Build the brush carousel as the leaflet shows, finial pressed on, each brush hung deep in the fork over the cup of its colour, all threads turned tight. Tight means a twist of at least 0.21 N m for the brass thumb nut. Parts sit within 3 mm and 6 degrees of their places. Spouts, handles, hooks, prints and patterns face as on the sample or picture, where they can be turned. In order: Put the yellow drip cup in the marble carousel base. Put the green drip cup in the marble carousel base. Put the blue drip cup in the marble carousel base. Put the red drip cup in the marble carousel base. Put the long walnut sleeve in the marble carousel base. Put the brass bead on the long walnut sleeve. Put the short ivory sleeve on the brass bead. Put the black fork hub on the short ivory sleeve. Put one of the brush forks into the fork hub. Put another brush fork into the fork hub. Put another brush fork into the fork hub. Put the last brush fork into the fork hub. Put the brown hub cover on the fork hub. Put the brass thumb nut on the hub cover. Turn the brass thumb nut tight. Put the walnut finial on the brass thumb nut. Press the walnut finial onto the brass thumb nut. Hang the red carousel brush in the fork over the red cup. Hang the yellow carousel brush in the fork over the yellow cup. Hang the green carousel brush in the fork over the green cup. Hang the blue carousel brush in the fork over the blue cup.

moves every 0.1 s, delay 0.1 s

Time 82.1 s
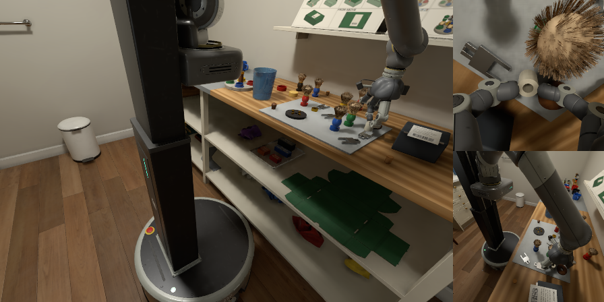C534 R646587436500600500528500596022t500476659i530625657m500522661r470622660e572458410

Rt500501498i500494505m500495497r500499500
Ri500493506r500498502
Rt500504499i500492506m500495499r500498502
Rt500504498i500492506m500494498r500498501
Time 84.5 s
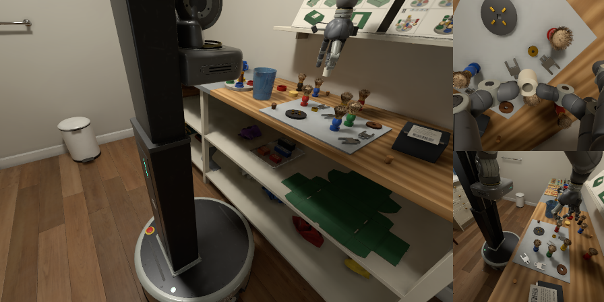C534 R605545484500600500528500596021t500476658i530597676m500520660r470600675e544422429

R462496548
R461496547
R461496547
R461496547
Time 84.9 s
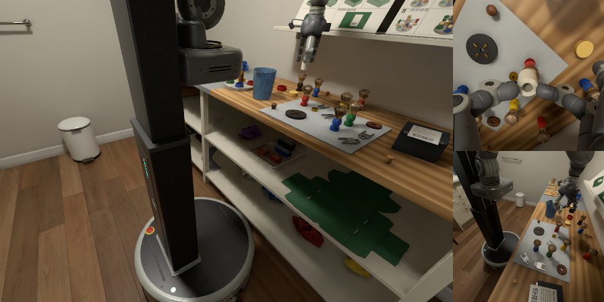C534 R587544505500600500528500596021t500476658i530597676m500520660r470600675e538420439

R461496547e493502521
R462495548e494503522
R462495547501501500500e493504524
R461496548e493505526
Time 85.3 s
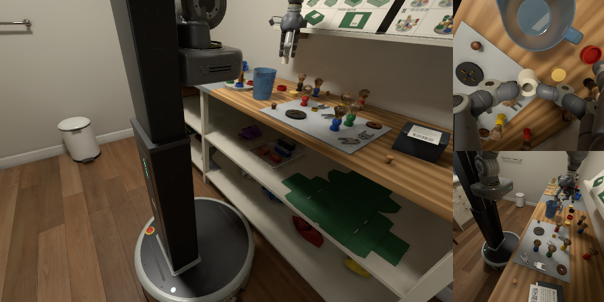C534 R570542526500600500529500596021t500476658i530597676m500520660r470600675e535421450

R461497547e493507527
R461496547e492509529
R462496547e492511530
R461496547e491512531
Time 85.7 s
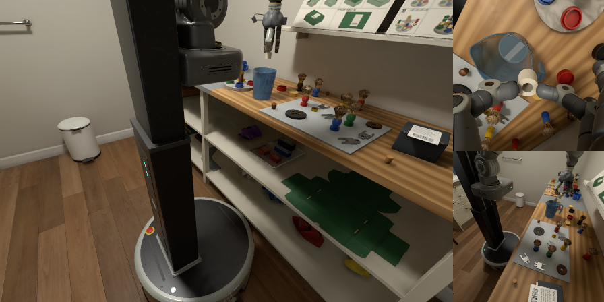C534 R552540547500600500529500596021t500476658i530597676m500520660r470600675e531424462

R461496548e490514532
R462496547
R462496546
R466497541
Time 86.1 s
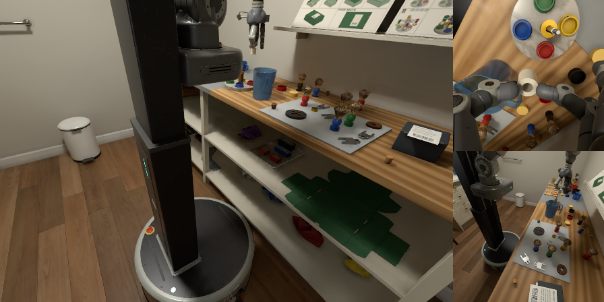C534 R535538567500600500529500596021t500476658i530597676m500520660r470600675e525431477

R472499533
R482503522
R492508511
R498509503
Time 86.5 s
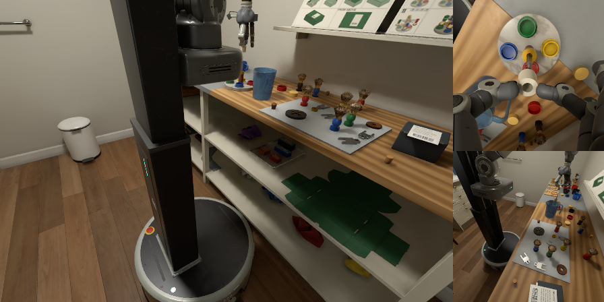C534 R526540578500600500529500596021t500476658i530597676m500520660r470600675e521437485

hold
R500501500
hold
hold
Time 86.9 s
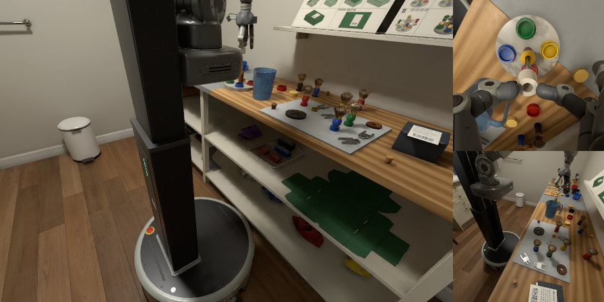C534 R526541578500600500529500596021t500476658i530597676m500520660r470600675e521437485

R500503500
R500508499
R500514499
R501518500
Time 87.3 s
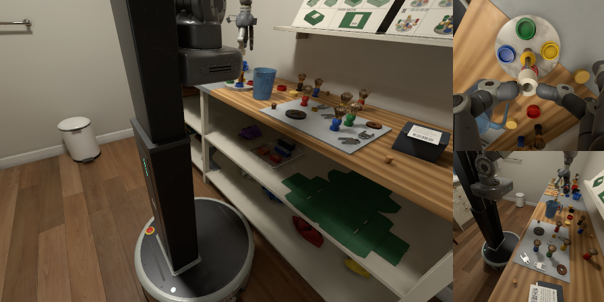C534 R526545578500600500529500596021t500476658i530597676m500520660r470600675e522439486

R500516500
R500511500
R500507500
R500506499
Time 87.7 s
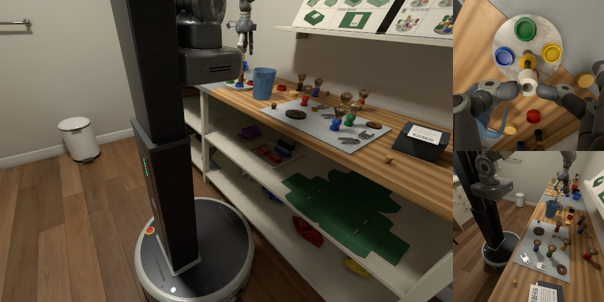C534 R526550578500600500529500596021t500476658i530597676m500520660r470600675e523441488

R500506499
R500505500
hold
hold
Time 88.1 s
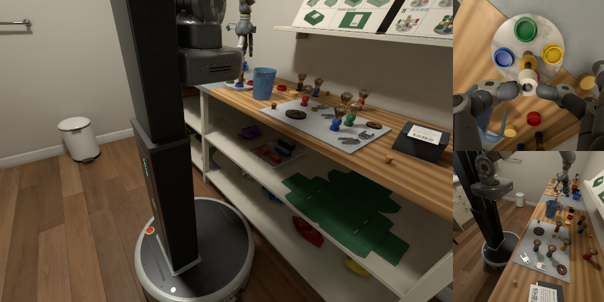C534 R526552578500600500529500596021t500476658i530597676m500520660r470600675e523442488

hold
R500507500
R500516500
R500525499
R500529500e506514507
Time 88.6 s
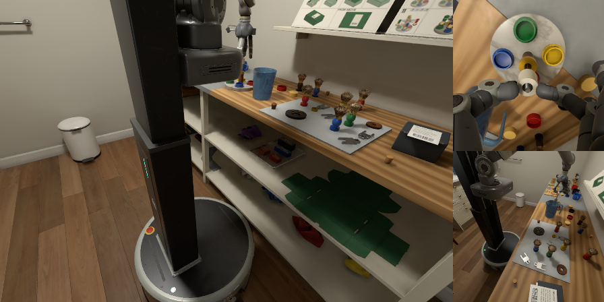C534 R526557578500600500529500596021t500476658i530597676m500520660r470600675e523445490

R500523500e506512505
R500514500
R500505499
R500501499
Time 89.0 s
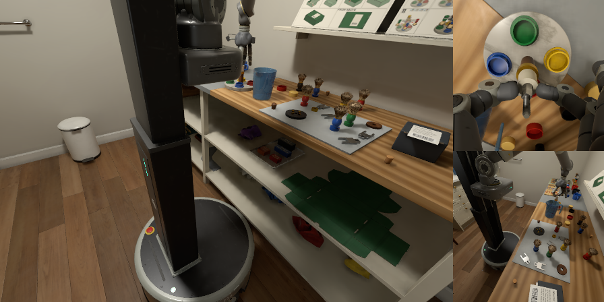C534 R526566578500600500529500596021t500476658i530597676m500520660r470599675e525448492

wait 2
Rt500505498i500499500m500492497r500499500
R500500500t500502499m500497499
Rt500499500i500501500m500501500r500501500
Rt500498500i500501500m500502500r500501500
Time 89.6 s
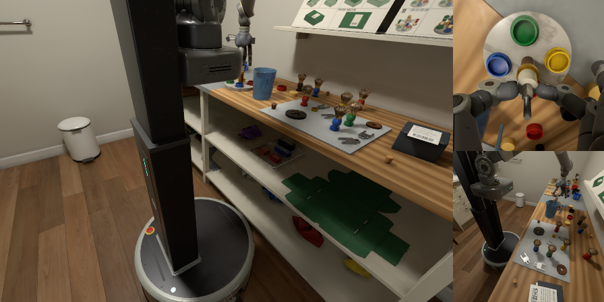C534 R526566578500600500529500596021t500475658i530596676m500520660r470599675e525448492

Rt500496500m500504500
R500498500t500495500i500501499m500506500r500501499
R500492500t500497500i500514492r500512492
R500484499i500517490r500519488
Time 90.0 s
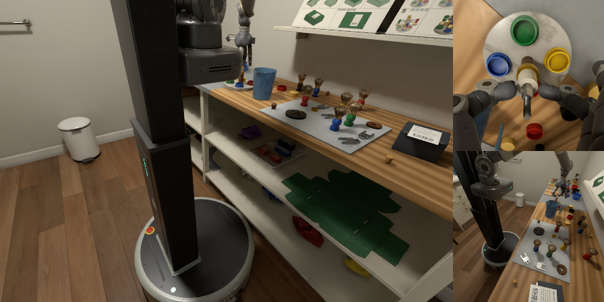C534 R526565578500600500529500596030t500471658i530600674m500525660r470602673e525447491

R501471496500502500500i500516490r500519487
R504460492500505500500t500497500i500513491m500503500r500513490
R508461483500510500500t500492500i500511491m500508500r500507494
R514469472500516500500i500508493r500504496
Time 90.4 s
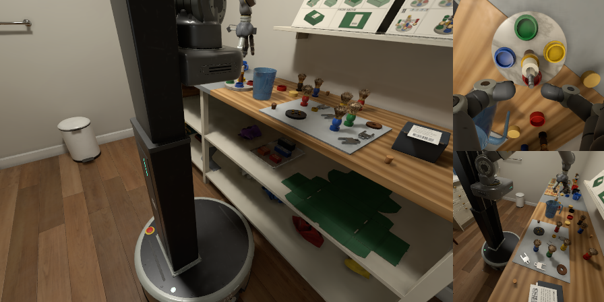C534 R527550574500600501537499593037t500469658i530620661m500529660r470622660e523438484

R520484460499523500500r500503498
R524497451499529501500i500505496
R525505447500532501500
R526507445500533501500e503479469
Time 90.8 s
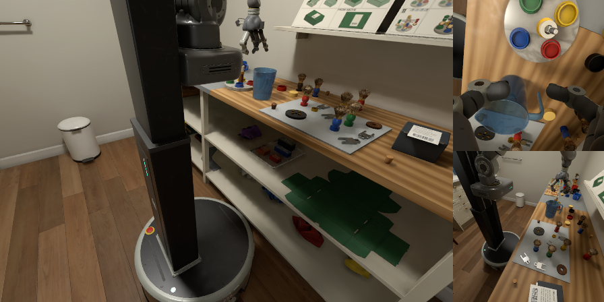C534 R538547554500600501572499570047t500464658i530624658m500534660r470625657e524425471

R526508445499533501500e502482471
R527508445499532500500e499484474
R526508446499532500500
R526507445499533500500
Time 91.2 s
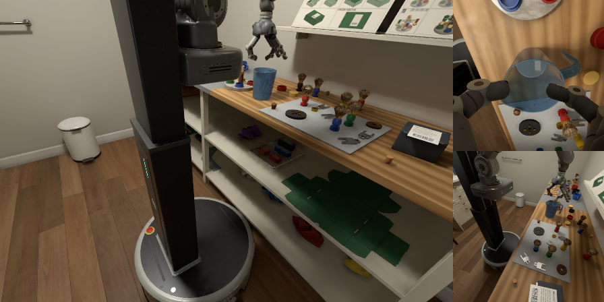C534 R550550530500600501596500526047t500463658i530625657m500534660r470624657e524418458

R527507445500533500500
R527508445500532500500
R526508445499532501500
R526508445499532501500
